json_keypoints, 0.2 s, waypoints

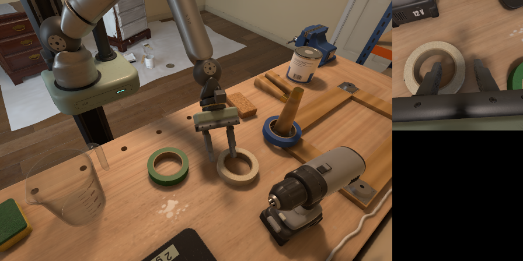R 641 193 55, 68 -26 -69, -36 -93 0, 49. Camera 884 -93 519, -55 44 -71, 60 80 3
{"arm": {"points": [559.6, 224.3, 137.3, 653.5, 225.3, 55.0, 628.8, 160.7, 55.1]}}

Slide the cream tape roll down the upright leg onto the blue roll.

{"arm": {"points": [570.3, 220.0, 117.3, 664.3, 221.1, 35.1, 639.7, 156.5, 35.1]}}
